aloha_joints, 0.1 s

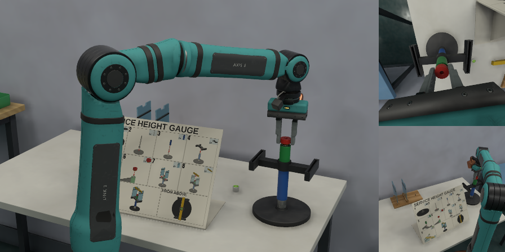R joints 39 0 99 0 80 -44, 526 -379 245, 0 0 -100, -9 100 0, 31. Camera -1015 -724 840, 87 37 -34, 39 -92 0
[0.682, 0.004, 1.727, -0.002, 1.405, -0.775, 0.28]

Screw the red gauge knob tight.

[0.683, 0.006, 1.727, -0.003, 1.407, -0.209, 0.00]
